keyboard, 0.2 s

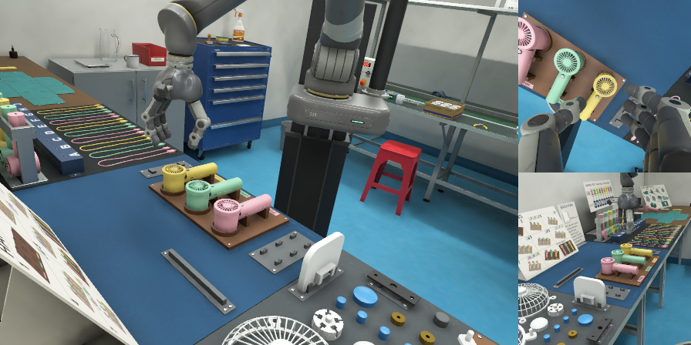R -168 342 898, 0 100 -1, -96 0 27, 64, tips 0 -44 176, 30 43 178, 0 43 178, -30 43 178. Base. Camera 502, 5 42 91, 99 -12 0

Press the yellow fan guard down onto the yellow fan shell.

> d10 r32 w10 z6
